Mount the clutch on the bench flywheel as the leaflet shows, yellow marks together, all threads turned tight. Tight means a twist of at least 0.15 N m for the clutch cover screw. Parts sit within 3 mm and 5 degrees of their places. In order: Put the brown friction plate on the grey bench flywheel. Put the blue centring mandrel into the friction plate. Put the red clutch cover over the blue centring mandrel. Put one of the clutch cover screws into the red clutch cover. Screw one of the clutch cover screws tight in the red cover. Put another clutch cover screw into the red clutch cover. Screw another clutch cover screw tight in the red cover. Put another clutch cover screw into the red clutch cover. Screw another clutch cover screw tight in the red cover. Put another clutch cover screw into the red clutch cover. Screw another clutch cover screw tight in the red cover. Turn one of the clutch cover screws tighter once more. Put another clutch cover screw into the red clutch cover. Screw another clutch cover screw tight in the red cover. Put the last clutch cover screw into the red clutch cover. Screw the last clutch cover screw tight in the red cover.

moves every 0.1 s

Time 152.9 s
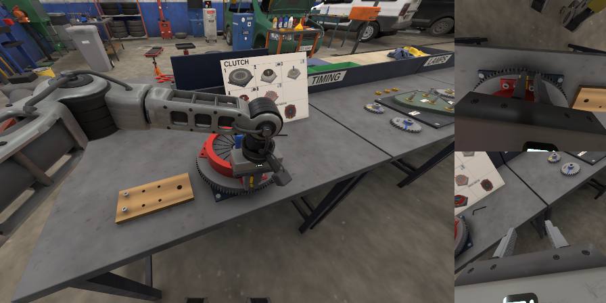C544 R634552306507564576600500491060e621532194 L517592311500600500402500481001e446528305 E500544

L495500511
L483500504
L476500499
L481500496
L498500497
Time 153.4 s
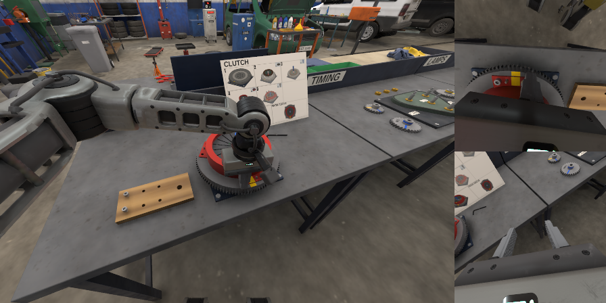C544 R634552306507564576600500491060e622532195 L512592311501600499402501482000e441528305 E500544

L516500499
L521500504
L511500509
L497500510
L483500504
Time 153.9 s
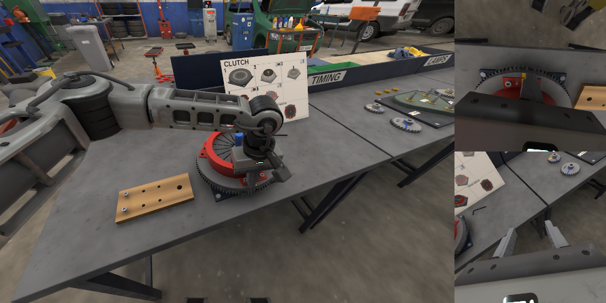C544 R634552306507564576600500491060e621532195 L518592313501600499402500482000e446528306 E500544

L475500499
L481500496
L497500497
L515500499
L521500504
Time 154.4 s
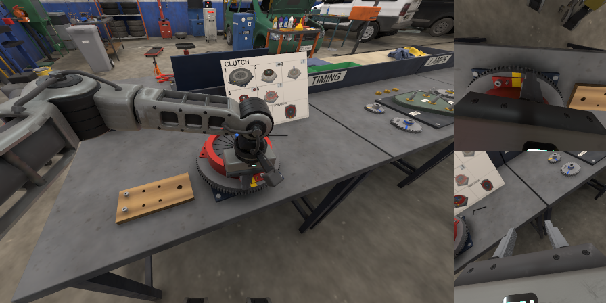C544 R634552306507564576600500491060e622532194 L515592311500600500402500481000e443528305 E500544

L512500509
L497500510
L483500504
L475500499
L480500496
